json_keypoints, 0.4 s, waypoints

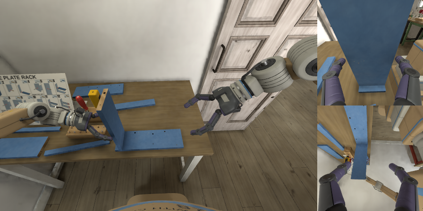R 349 -120 319, -1 71 -70, -100 -1 0, 94, tips 0 -56 146, 0 55 146. L 427 196 175, 1 -95 -31, -100 -1 0, 124, tips 0 71 145, 0 -70 146. Base. Camera 96 -2 671, 66 -2 -75, -4 -100 0
{"right": {"points": [350.1, -205.6, 403.5, 406.3, -119.9, 319.0, 292.3, -120.9, 319.0], "thumb": [0.0, -55.5, 145.7], "index": [0.0, 55.1, 146.1]}, "left": {"points": [425.6, 309.8, 211.6, 354.8, 194.7, 174.4, 499.3, 196.4, 175.1], "thumb": [0.0, 71.0, 145.4], "index": [0.0, -70.1, 146.2]}, "base": [0.0, 0.0, 0.000]}

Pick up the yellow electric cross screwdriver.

{"right": {"points": [349.3, -205.6, 402.9, 405.6, -119.9, 318.4, 291.4, -120.9, 318.5], "thumb": [0.0, -55.1, 145.5], "index": [0.0, 55.0, 146.7]}, "left": {"points": [425.0, 357.5, 224.6, 354.5, 242.5, 186.7, 499.0, 244.7, 186.8], "thumb": [0.0, 71.3, 145.5], "index": [0.0, -70.8, 146.3]}, "base": [0.4, 0.6, 0.000]}
